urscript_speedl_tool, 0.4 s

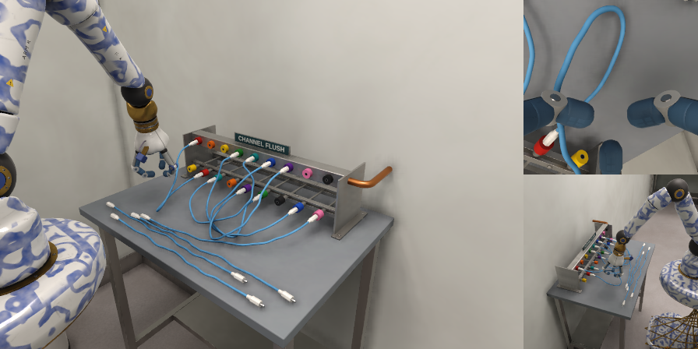R -289 410 927, 5 97 23, -86 -8 51, 29, tips 0 -22 133, 20 11 132, -20 11 133. Base. Camera 511, 0 41 91, 100 0 0

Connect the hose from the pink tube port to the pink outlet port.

speedl(in_tool([0.085, -0.029, 0.034, 0.03, 0.30, -0.63]), a=5)
rq_move(204)
set_thumb([0.000, 0.000, 0.000])
set_index([0.000, 0.000, 0.000])
set_middle([0.000, 0.000, 0.000])
set_base([0.000, 0.000, 0.000])
